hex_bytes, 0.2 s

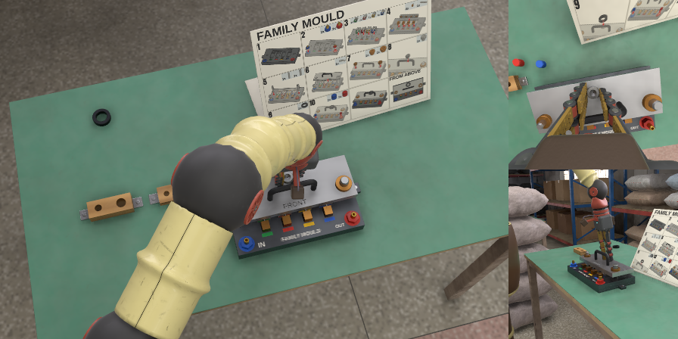R 83 1344 585, -2 99 15, 99 0 10, 24. Base. Camera 1433, 1 91 41, 100 -1 0

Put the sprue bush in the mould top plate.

801800805800800800B83800800800
